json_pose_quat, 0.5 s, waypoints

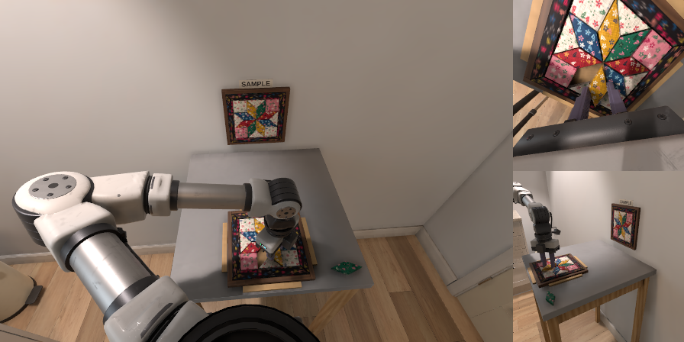R 536 -79 44, 1 1 -100, 71 -70 0, 31. Base. Head -4 46. Camera 250 -6 642, 70 -5 -72, -8 -100 0
{"arm": {"position": [0.536, -0.079, 0.044], "rotation": [0.001, -0.923, -0.386, -0.004], "gripper": 0.031}, "base": [0.000, 0.000, 0.000], "head": [-0.077, 0.799]}

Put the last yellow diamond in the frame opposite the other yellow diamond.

{"arm": {"position": [0.537, -0.080, 0.033], "rotation": [0.001, -0.924, -0.381, -0.004], "gripper": 0.026}}
